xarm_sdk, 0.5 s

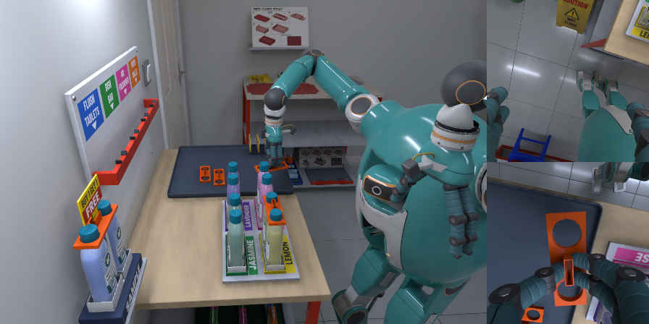R 301 -365 115, 0 0 -100, 0 100 0, 3, tips 0 -10 144, 12 11 145, -12 11 145. L 270 255 316, 0 0 -100, 0 -100 0, 126, tips 0 75 145, 12 -74 147, -12 -74 147. Base. Camera 714 594 676, -27 -84 -47, -95 30 0
right.set_servo_cartesian([300.8, -365.4, 115.2, -179.9, 0.3, 179.9])
right.set_gripper_position(23)
right.move_thumb(0.0, -9.5, 143.9)
right.move_index(11.5, 11.0, 145.3)
right.move_middle(-11.5, 11.0, 145.4)
left.set_servo_cartesian([270.3, 254.9, 316.1, 179.9, 0.0, 0.2])
left.set_gripper_position(850)
left.move_thumb(0.0, 75.1, 145.4)
left.move_index(11.5, -74.1, 146.5)
left.move_middle(-11.5, -74.1, 146.5)
base.move(0.0, 0.0, 0.0)

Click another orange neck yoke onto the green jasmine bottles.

right.set_servo_cartesian([345.5, -306.4, 222.5, -180.4, 0.0, 194.9])
right.set_gripper_position(0)
right.move_thumb(0.0, 8.9, 133.9)
right.move_index(11.5, -4.7, 138.4)
right.move_middle(-11.5, -4.6, 138.6)
left.set_servo_cartesian([270.4, 254.9, 316.0, 179.9, 0.0, 0.2])
base.move(0.0, -0.1, 0.0)
